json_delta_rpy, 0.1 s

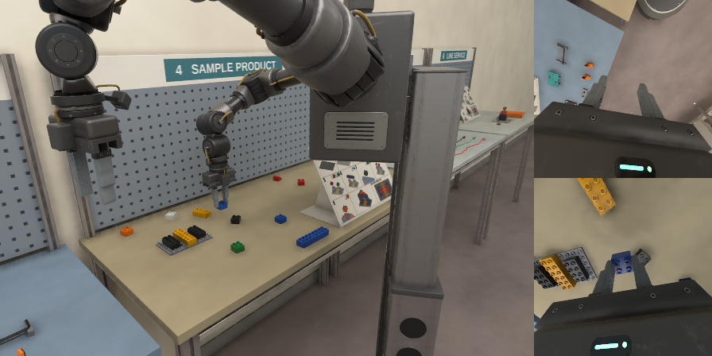R 496 -245 82, -1 0 -100, -56 -83 0, 31. L 440 420 380, 0 0 -100, -93 36 0, 54. Base. Camera 53 870 575, 22 -92 -32, -97 -23 -3

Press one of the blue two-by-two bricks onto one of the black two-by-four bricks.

{"right": {"position": {"x": 10.1, "y": 23.0, "z": 1.1}, "grip": 0.00}}
